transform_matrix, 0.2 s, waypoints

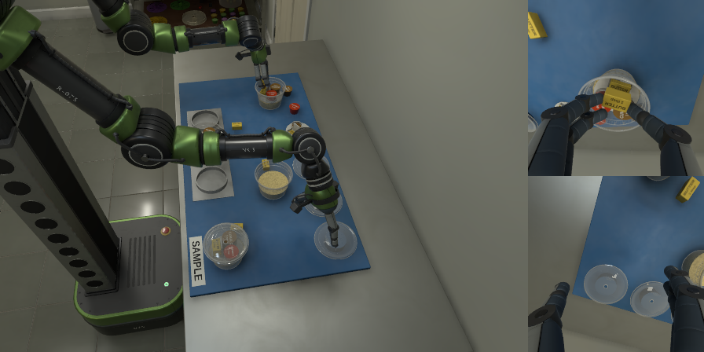R 662 -359 147, 0 0 -100, -43 90 0, 126, tips 0 -75 146, 12 74 147, -12 74 147. L 646 286 109, 21 -16 -97, 30 95 -10, 27, tips 0 23 145, 12 -24 147, -12 -19 146. Base. Camera 425 -848 985, 12 61 -78, 98 -17 2
right matrix: -0.901 -0.434 -0.002 0.662 -0.434 0.901 -0.002 -0.359 0.003 -0.001 -1.000 0.147; gripper: 0.126; thumb: 0.000 -0.075 0.146; index: 0.012 0.074 0.147; middle: -0.012 0.074 0.147
left matrix: -0.932 0.297 0.205 0.646 0.267 0.950 -0.162 0.286 -0.243 -0.096 -0.965 0.109; gripper: 0.027; thumb: 0.000 0.023 0.145; index: 0.012 -0.024 0.147; middle: -0.012 -0.019 0.146
base: 0.000 0.000 0.000

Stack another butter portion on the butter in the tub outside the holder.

right matrix: -0.901 -0.434 -0.002 0.662 -0.434 0.901 -0.002 -0.358 0.003 -0.001 -1.000 0.147
left matrix: -0.933 0.295 0.206 0.647 0.266 0.951 -0.160 0.286 -0.243 -0.095 -0.965 0.093; gripper: 0.013; thumb: 0.000 0.019 0.144; index: 0.012 -0.017 0.145; middle: -0.012 -0.018 0.146
